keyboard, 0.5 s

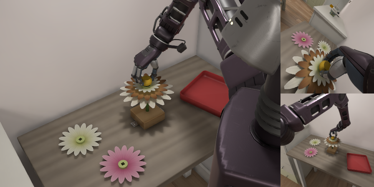R -5 644 840, 0 100 -1, -91 0 -42, 28, tips 13 19 104, 20 58 105, 6 60 105, -9 35 47, -18 35 43. Base. Camera 819, -2 64 77, 100 4 0

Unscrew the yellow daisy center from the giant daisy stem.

> a2 r2 w2 e4 z5 thumb 2 -15 3 index 1 9 2 middle 0 9 2 ring 0 -1 0
